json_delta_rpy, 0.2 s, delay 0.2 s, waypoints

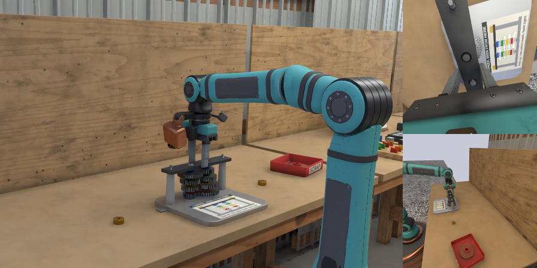R 582 -91 126, 0 0 -100, -100 4 0, 44. Camera -459 1051 525, 66 -73 -20, -74 -67 3

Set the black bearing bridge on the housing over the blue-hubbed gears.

{"arm": {"position": {"x": -0.3, "y": 0.1, "z": -1.9}, "rotation": {"roll": 0.3, "pitch": 0.1, "yaw": -0.2}, "grip": 0.52}}
